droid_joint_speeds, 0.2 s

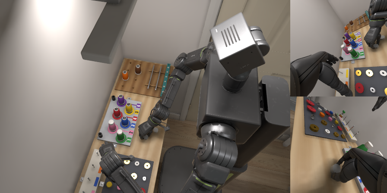R joints 28 32 -85 106 3 -50 50, 343 -9 15, -1 0 -100, 76 65 -1, 13, tips 13 21 105, 13 56 106, 5 37 62, -8 34 55, -18 33 50. L joints 17 47 -26 115 63 -69 -19, 452 189 196, 0 0 -100, -57 82 0, 81, tips 13 10 103, 18 -89 104, 3 -89 105, -11 -90 102, -24 -88 86. Torso joints 820. Base. Camera 236 504 1201, 12 -54 -83, -98 -21 0

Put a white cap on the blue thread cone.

[0.04, 0.03, 0.01, 0.10, 0.06, -0.07, -0.02, 1.00, 0.004, 0.034, -0.012, 0.007, -0.021, -0.010, 0.000, -0.001, -0.014, 0.000, 0.000, -0.012, 0.005, 0.000, -0.006, 0.00, 0.00, 0.00, 0.00, 0.00, 0.00, 0.00, 0.00, 0.000, 0.000, 0.000, 0.000, 0.000, 0.000, 0.000, 0.000, 0.000, 0.000, 0.000, 0.000, 0.000, 0.000, 0.000, 0.000, 0.000, 0.000, 0.00]
